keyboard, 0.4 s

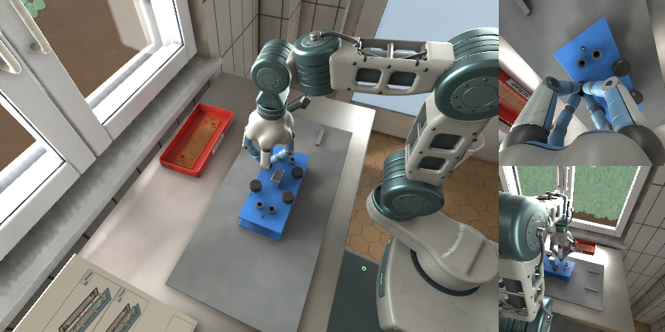R 37 542 416, -1 100 1, -18 0 -98, 13, tips 0 -16 157, 15 0 156, 0 15 156, -16 0 157. Base. Camera 1570, -1 81 59, 100 2 0

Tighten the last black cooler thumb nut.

> e50 x13 thumb 0 8 -4 index -13 0 -7 middle 0 -13 -7 ring 14 0 -8
